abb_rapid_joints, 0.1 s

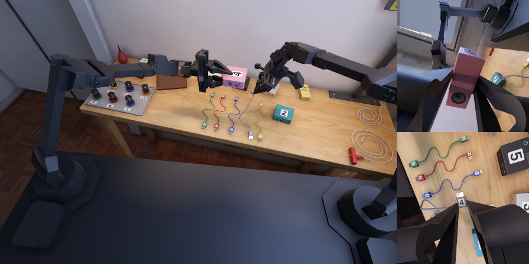R joints 32 25 80 15 63 132, 470 -160 131, 5 30 -95, 96 -26 -3, 13. L joints 38 37 79 106 67 -27, 412 -40 238, -18 -98 4, -6 -3 -100, 29. Camera -136 7 695, 56 6 -82, 10 -99 0
T_ROB_R: MoveAbsJ [32.0,25.2,80.4,14.7,63.2,132.1], vmax, fine, tool0;
T_ROB_R: g_MoveTo 13.4;
T_ROB_L: MoveAbsJ [38.4,37.3,79.0,105.5,66.6,-27.3], vmax, fine, tool0;
T_ROB_L: g_MoveTo 28.5;

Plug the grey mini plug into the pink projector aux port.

T_ROB_R: MoveAbsJ [33.3,20.1,81.1,14.0,68.1,133.6], vmax, fine, tool0;
T_ROB_R: g_MoveTo 3.4;
T_ROB_L: MoveAbsJ [39.1,37.8,77.6,105.5,65.8,-26.4], vmax, fine, tool0;
T_ROB_L: g_MoveTo 18.5;
